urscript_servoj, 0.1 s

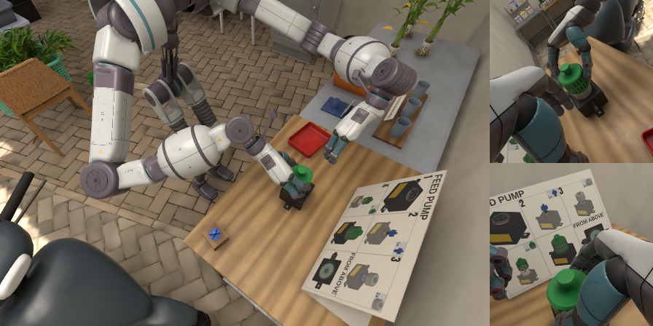R joints 47 49 -37 125 15 -73 109, 706 -192 988, 45 50 -74, 74 -67 0, 65, tips 21 14 153, 29 100 154, 6 100 154. L joints 85 19 -53 76 88 -86 -52, 765 -42 1023, 0 0 -100, 17 99 0, 78, tips 21 -9 153, 30 -107 155, 6 -107 154. Torso joints 499. Base. Camera 820 -619 1674, -35 44 -82, 81 58 -3
servoj([0.8184, 0.8533, -0.6449, 2.1872, 0.2669, -1.2766, 1.9073]) # right
rq_move(115) # right
set_thumb([0.021, 0.014, 0.153]) # right
set_index([0.029, 0.100, 0.154]) # right
set_middle([0.006, 0.100, 0.154]) # right
servoj([1.4759, 0.3323, -0.9258, 1.3271, 1.5378, -1.5010, -0.9084]) # left
rq_move(89) # left
set_thumb([0.021, -0.009, 0.153]) # left
set_index([0.030, -0.107, 0.155]) # left
set_middle([0.006, -0.107, 0.154]) # left
set_torso([0.499])
set_base([0.000, 0.000, 0.0000])

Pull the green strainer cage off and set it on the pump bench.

servoj([0.8208, 0.8928, -0.6093, 2.2602, 0.3001, -1.3484, 1.9296]) # right
rq_move(146) # right
set_thumb([0.024, 0.051, 0.146]) # right
set_index([0.029, 0.075, 0.150]) # right
set_middle([0.007, 0.086, 0.151]) # right
servoj([1.4948, 0.2822, -0.9474, 1.2632, 1.5832, -1.5657, -1.0562]) # left
rq_move(88) # left
set_thumb([0.022, -0.009, 0.153]) # left
set_base([0.000, 0.000, 0.0003])
